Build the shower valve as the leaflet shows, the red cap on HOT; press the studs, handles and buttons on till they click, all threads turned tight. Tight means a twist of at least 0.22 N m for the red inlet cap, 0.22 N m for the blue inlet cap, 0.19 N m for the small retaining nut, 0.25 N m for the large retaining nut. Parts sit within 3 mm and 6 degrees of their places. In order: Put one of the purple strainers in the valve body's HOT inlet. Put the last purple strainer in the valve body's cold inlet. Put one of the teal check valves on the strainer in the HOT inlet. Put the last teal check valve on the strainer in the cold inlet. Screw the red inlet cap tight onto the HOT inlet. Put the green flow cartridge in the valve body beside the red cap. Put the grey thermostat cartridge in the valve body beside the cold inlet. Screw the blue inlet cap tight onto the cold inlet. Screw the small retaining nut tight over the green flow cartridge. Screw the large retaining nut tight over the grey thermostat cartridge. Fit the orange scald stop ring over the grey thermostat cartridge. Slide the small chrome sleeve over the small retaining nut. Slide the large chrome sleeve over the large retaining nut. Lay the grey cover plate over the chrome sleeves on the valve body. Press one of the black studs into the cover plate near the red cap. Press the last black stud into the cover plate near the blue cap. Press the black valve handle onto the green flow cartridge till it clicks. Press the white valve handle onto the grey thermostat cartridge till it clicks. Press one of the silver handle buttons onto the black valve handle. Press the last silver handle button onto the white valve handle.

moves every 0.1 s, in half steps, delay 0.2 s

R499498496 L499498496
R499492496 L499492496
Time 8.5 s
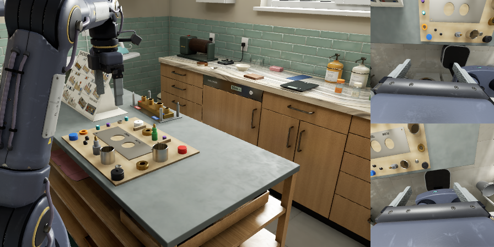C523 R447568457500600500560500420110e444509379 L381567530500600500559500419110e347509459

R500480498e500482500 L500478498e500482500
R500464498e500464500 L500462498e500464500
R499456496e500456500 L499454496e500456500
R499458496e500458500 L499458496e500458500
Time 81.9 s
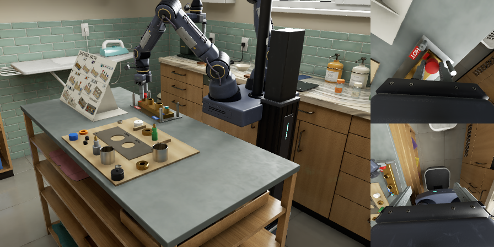C523 R514557697501600500576499565110e593498699 L445629651500600499541501591034e482516607

L506498497500612500500
L506498497500608500500
L506498497500608500500
L506498497500608500500
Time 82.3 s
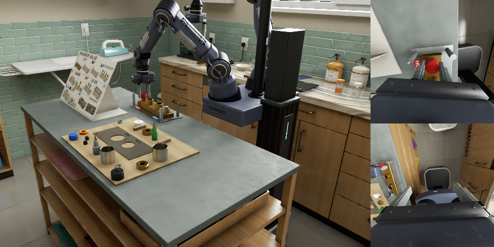C523 R514557697501600500576499565110e593498699 L446629651499600500594501533034e481519602

L506498497500608500500e490520475
L506498497500608500500
L506498497500608500500
L506498497500610500500
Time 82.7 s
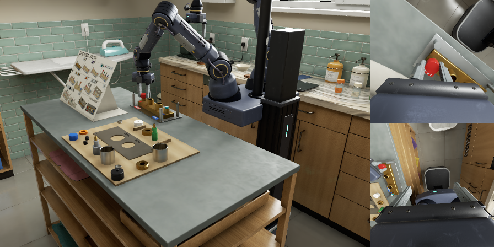C523 R514557697500600500576499565110e593498699 L446629651499600501589501454034e479522598

L506498497500612500500
L506498497500610500500e488526478
L506498497500610500500
L506498497500610500500e486530476
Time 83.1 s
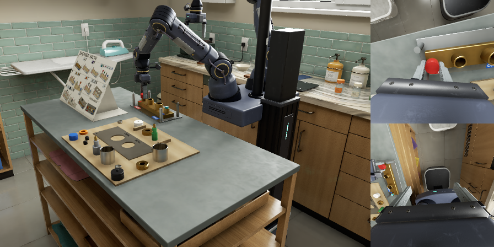C523 R514557697501600500576499565110e593498699 L446629651500600501539501408034e477526594

L506498497500610500500e485534474
L506498497500610500500
L506498499500602500500
L506498499500566500500e492520489
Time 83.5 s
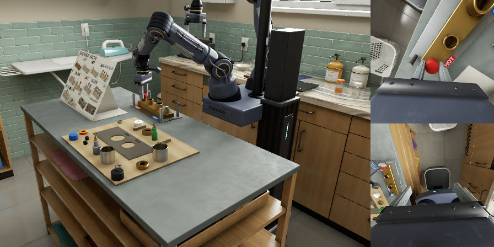C523 R514557697500600500576499565110e593498699 L446629651501600501450501413034e474532588

hold
hold
hold
L502498500
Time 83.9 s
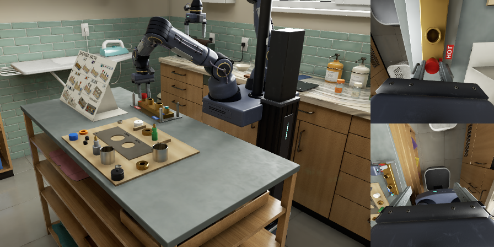C523 R514557697501600500576499565110e593498699 L446629651501600500415501447034e473535586

hold
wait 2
L504498499500500500510
L504498499500500500508
hold
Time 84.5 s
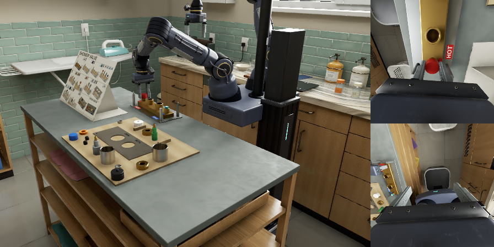C523 R514557697501600500576499565110e593498699 L446629651501600500415501447034e473536586

hold
L502498500500484502500
L502498500500442502500
L504498499500406500500
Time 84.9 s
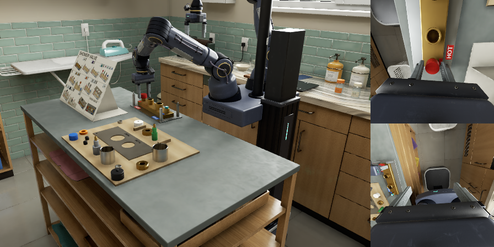C523 R514557697501600500576499565110e593498699 L446629651501600500416501446042e473536586

L504496499500394500500e507478517
L504496501500390500500
L502498500500388500500
L502498500500392500500e507482519
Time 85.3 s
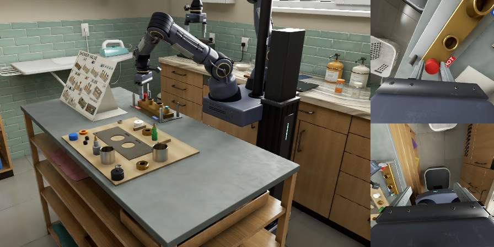C523 R514557697500600500576499565110e593498699 L446629651500600501470501405042e475531589

L502498500500390500500
L504498499500388500500
L502498500500390500500
L502498500500390500500e507486519
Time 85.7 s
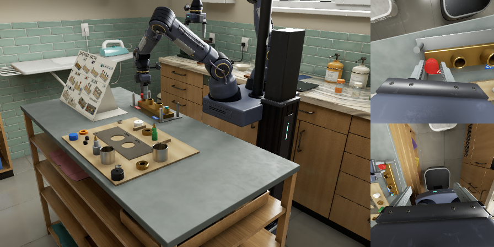C523 R514557697501600500576499565110e593498699 L446629651500600501550501413042e477527593

L502498500500388500500
L504496499500392500500
L504496499500388500500
L502498500500390500500e503490520
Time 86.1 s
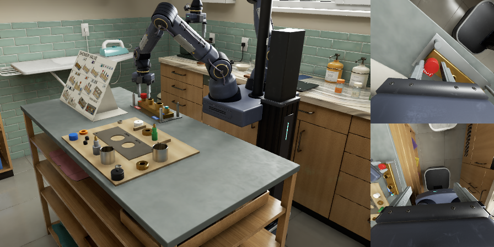C523 R514557697501600500576499565110e593499699 L446629651500600501597501478042e479522597

L502498500500390500500
L502498500500392500500
L504498501500390500500
L504498501500390500500
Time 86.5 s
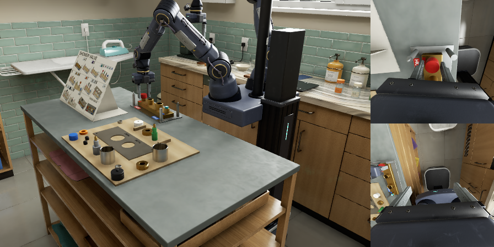C523 R514557697501600500576499565110e593498699 L446629651499600500582501557042e481519602

L502498500500392500500e505494515
L502498500500390500500
L502498500500390500500
L502496500500388500500
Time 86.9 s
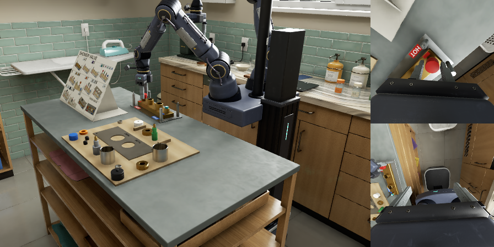C523 R514557697501600500576499565110e593498699 L446629651500600499515501599042e482516606

L502498500500388500500
L502498500500392500500
L504498499500392500500e506494513
L504498499500390502500
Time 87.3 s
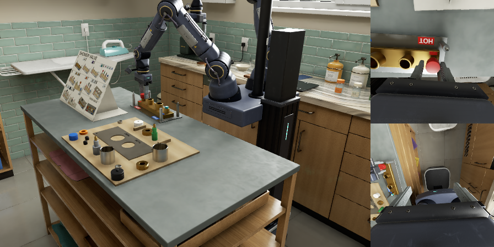C523 R514557697501600500576499565110e593499699 L446629651501600499436501577042e484514611

L502498500500390502500
L502496502500390500500
L502498500500390500500
L502498500500392500500
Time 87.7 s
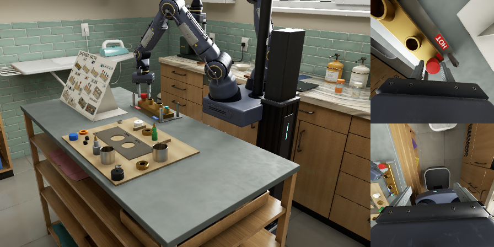C523 R514557697501600500576499565110e593499699 L446629651500600500400500505042e486513615

L504498501500390500500
L504498501500408500500e513490542
L502498500500448500500
L502498500500486502500
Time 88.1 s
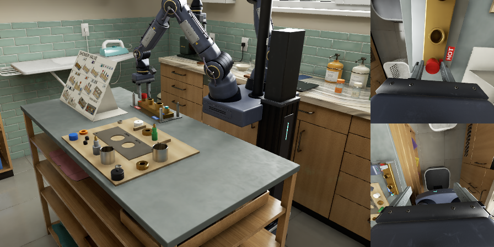C523 R514557697501600500576499565110e593499699 L446629651501600500427501432042e488511620

hold
L502498500500500500481
hold
hold
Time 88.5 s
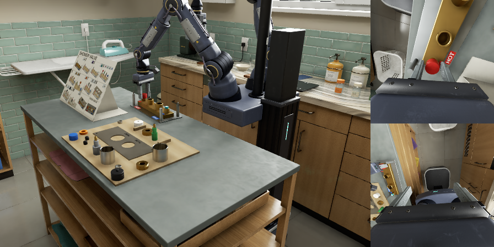C523 R514557697501600500576499565110e593498699 L446629651500600501437501422042e490510624

hold
hold
hold
L504498499500546500500e501500504
L504498499500590500500
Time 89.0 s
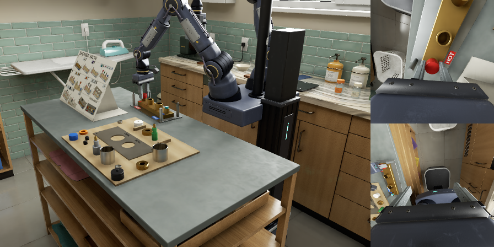C523 R514557697501600500576499565110e593498699 L446629651501600500437501422034e489510624

L504498501500606500500
L504498501500608500500
L504498501500608500500
L506498501500610500500
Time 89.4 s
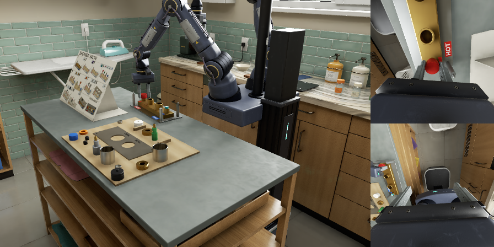C523 R514557697501600500576499565110e593498699 L446629651501600500404501473034e489510623

L506498501500606500500
L506498501500608500500
L506498501500610500500e489510473
L508498501500606500500
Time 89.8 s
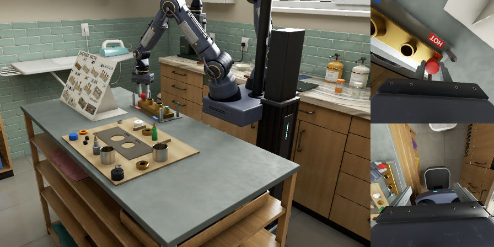C523 R514557697501600500576499565110e593498699 L445629651501600499414501551034e487512619

L508498501502608500500
L508498501502608500500
L508498499502608500500
L508498499502606500500
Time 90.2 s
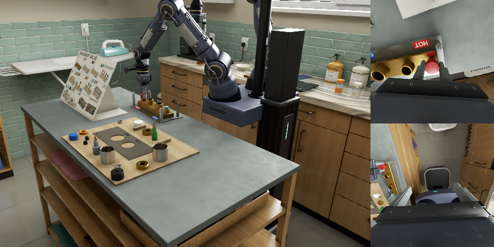C523 R514557697501600500576499565110e593498699 L445629651500600499477501597034e485513614

L508498499500608500500
L508498499500608500500e489512473
L508498499500608500500
L508498497500606500500
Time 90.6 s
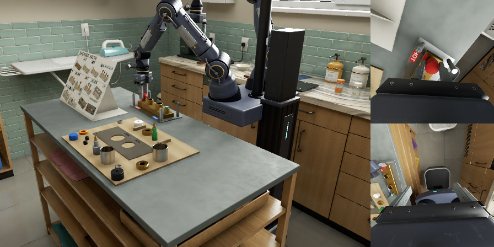C523 R514557697501600500576499565110e593498699 L445629651499600499554501584034e484515610

L508498497500610498500
L508498497500608498500
L508498497500606500500
L507498495500608500500
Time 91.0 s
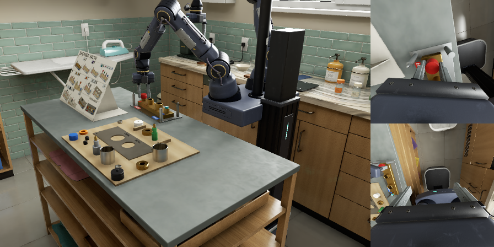C523 R514557697500600500576499565110e593498699 L446629651499600500598501520034e482517605

L505498495500608500500e489518473
L505498495500608500500
L505498495500606500500
L506498497498606500500
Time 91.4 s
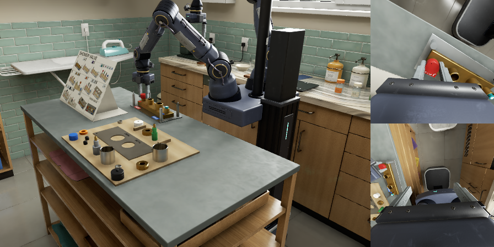C523 R514557697501600500576499565110e593498699 L446629651500600501582501443034e480520601

L504498497498608500500
L504498497500606500500e488522478
L504498497500584500500
L504498497500562500500
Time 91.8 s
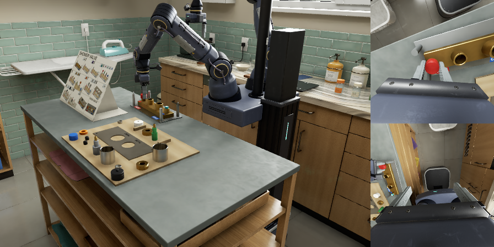C523 R514557697500600500576499565110e593498699 L446629651500600501517501401034e478523597

L504498497500544500500
L504498497500532500500
L504498499500518500500
hold
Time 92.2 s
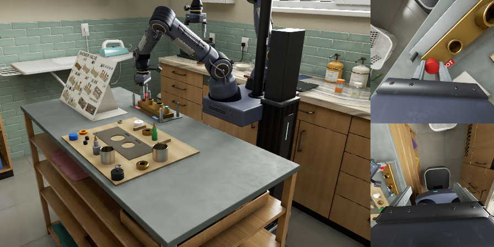C523 R514557697500600500576499565110e593498699 L446629651500600501474501403034e477526594

hold
L504498499500510500500
L504498499500516500500
hold
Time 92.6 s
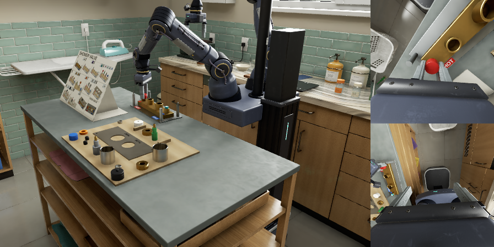C523 R514557697501600500576499565110e593498699 L446629651500600501469501405034e476526593

L504498499500506500500
hold
hold
L504498499500504500510
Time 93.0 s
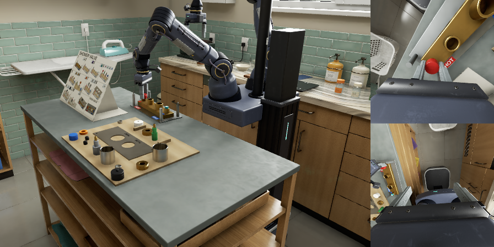C523 R514557697501600500576499565110e593498699 L446629651501600501464501407034e476527593

hold
hold
L502498500
L502492500
L502482500
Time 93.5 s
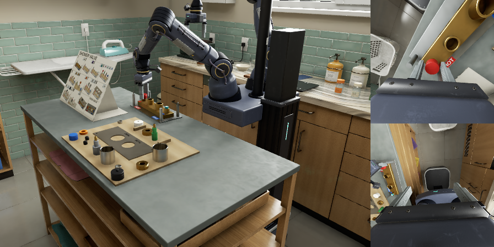C523 R514557697500600500576499565110e593498699 L446629651501600501463501407044e476527593

L504464497500496502500
L505442495500488502500
L511432482498466500500
L521436458498436500500
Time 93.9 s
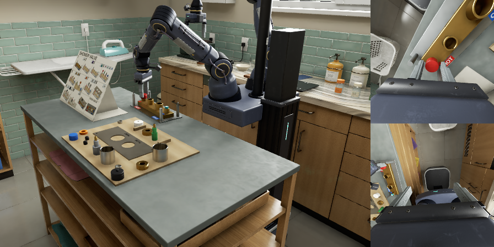C523 R514557697501600500576499565110e593498699 L446625651500600501464501407044e479524592

L532450438500416500500e579442488
L538468426500410500500
L539484422500410500500
L539494420500410500500
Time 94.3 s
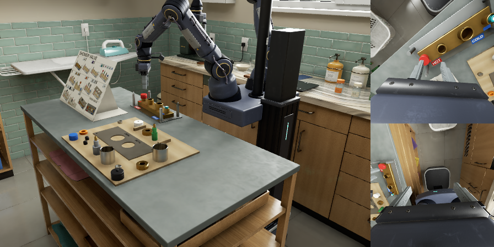C523 R514557697501600500576499565110e593498699 L450612642499600500505500400044e493512591

L540498416500408498497
L540498418500410498500
L540498418500408500496
L540498418500408500500
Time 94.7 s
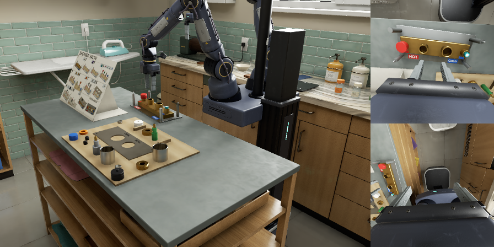C523 R514557697501600500576499565110e593499699 L458611625500600500568500426044e510502594

L540498416500410500500
L538498416500410500500
L534498415500410498497
L530498414498410498500
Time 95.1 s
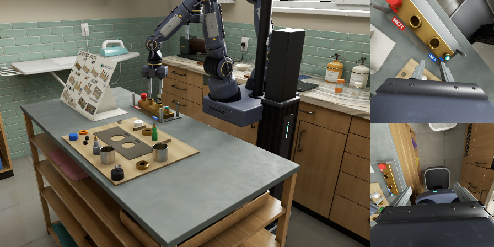C523 R514557697501600500576499565110e593499699 L466611607500600500599500487040e522497600

L523500413498410498500
L517500412500412500500
L510498407500410500496
L503498410500410500500
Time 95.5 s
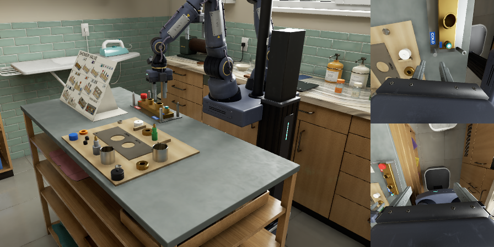C523 R514557697501600500576499565110e593499699 L472611589500600500585500552037e524496604

L498498409500408500500
L496500409500410498500
L495500412500410498500
L492502410498408500500
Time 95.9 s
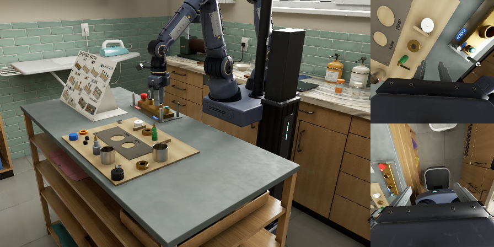C523 R514557697500600500576499565110e593499699 L473611568500600501532499595033e519497600

L491506414498412500500e477522451
L493512422500420500500
L498516440500440500500
L498520474498474500500
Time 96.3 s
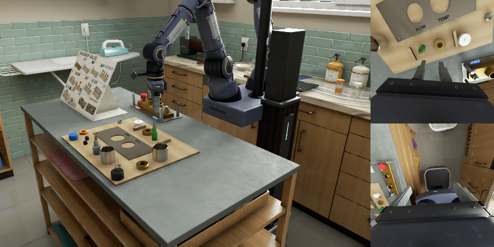C523 R514557697500600500576499565110e593499699 L471611552500600501474500597033e513502590

L501516492498494502500
hold
hold
hold
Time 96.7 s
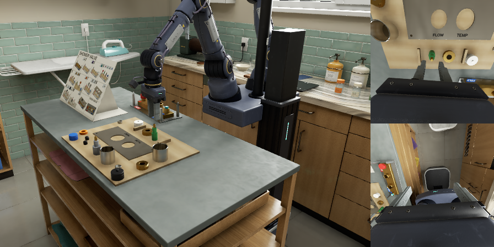C523 R514557697500600500576499565110e593499699 L470616541500600501442500582033e510505584

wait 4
L500498502
hold
hold
hold
